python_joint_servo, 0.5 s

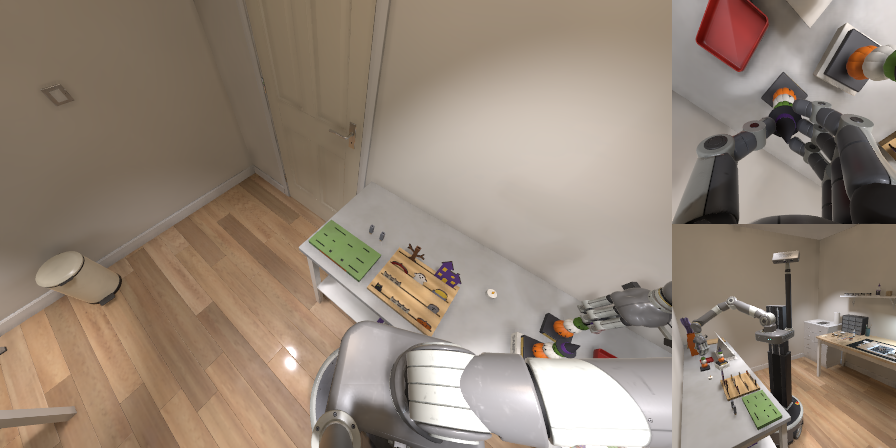R joints 82 62 39 73 -60 69 -158, 396 -582 181, -1 0 -100, -21 98 0, 28, tips 0 -23 175, 30 20 177, 0 28 179, -30 19 176. Torso joints 902. Base. Camera 11 174 961, 56 14 -81, 25 -97 0
arm.servo_j([1.431, 1.088, 0.674, 1.278, -1.041, 1.196, -2.754])
arm.gripper.move(0.028)
arm.move_thumb(0.000, -0.023, 0.175)
arm.move_index(0.030, 0.020, 0.177)
arm.move_middle(0.000, 0.028, 0.179)
arm.move_ring(-0.030, 0.019, 0.176)
torso.move(0.902)
base.move(0.000, 0.000, 0.000)

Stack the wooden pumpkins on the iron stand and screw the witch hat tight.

arm.servo_j([1.424, 1.103, 0.666, 1.268, -1.043, 1.195, -2.755])
arm.gripper.move(0.013)
arm.move_thumb(0.000, -0.017, 0.173)
arm.move_index(0.030, 0.019, 0.177)
arm.move_middle(0.000, 0.019, 0.177)
